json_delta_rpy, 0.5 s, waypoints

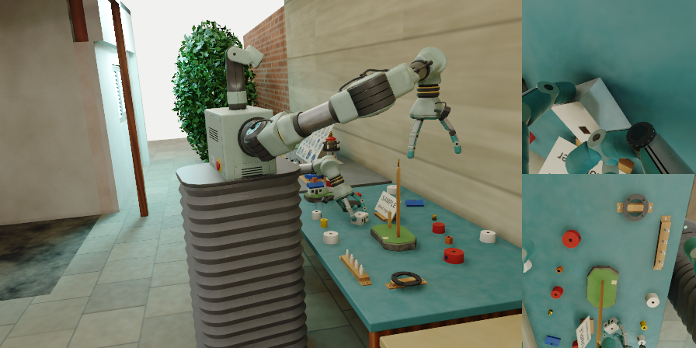R 473 -400 390, 0 0 -100, -78 63 0, 142, tips 0 -82 147, 71 41 147, -71 41 147. L 519 99 20, 26 -41 -87, -46 74 -49, 60, tips 0 -26 105, 39 -20 148, -39 -20 148. Base. Camera -346 -1420 643, 29 93 -23, 95 -31 -7

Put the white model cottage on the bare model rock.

{"right": {"position": {"x": 0.1, "y": 0.1, "z": 0.0}}, "left": {"position": {"x": -0.3, "y": 1.3, "z": 28.6}, "rotation": {"roll": 0.1, "pitch": 0.1, "yaw": 0.0}, "grip": 0.30, "thumb": {"thumb_x": 0.0, "thumb_y": 0.1, "thumb_z": -2.5}, "index": {"index_x": -15.0, "index_y": 5.0, "index_z": -2.0}, "middle": {"middle_x": 15.0, "middle_y": 5.0, "middle_z": -2.0}}}
